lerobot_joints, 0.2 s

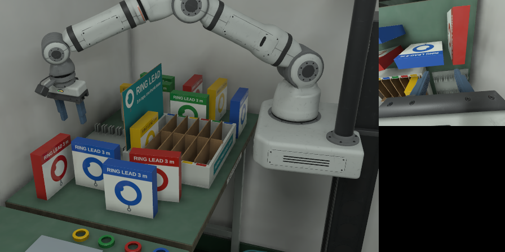R joints -25 55 58 -10 74 -53, 692 255 217, -3 -20 -98, 99 -15 0, 54. Torso joints 579. Base. Camera 98 1380 772, 19 -88 -43, -98 -22 1
{"j1.pos": -25.1, "j2.pos": 54.7, "j3.pos": 57.9, "j4.pos": -10.1, "j5.pos": 73.8, "j6.pos": -53.0, "grip.pos": 49, "t1.pos": 579.0, "forward.pos": 0.0, "left.pos": 0.0, "turn_left.pos": 0.0}

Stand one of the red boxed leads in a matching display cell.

{"j1.pos": -23.3, "j2.pos": 63.0, "j3.pos": 46.2, "j4.pos": -2.9, "j5.pos": 72.4, "j6.pos": -57.4, "grip.pos": 49, "t1.pos": 579.0, "forward.pos": 0.2, "left.pos": 0.0, "turn_left.pos": 0.0}
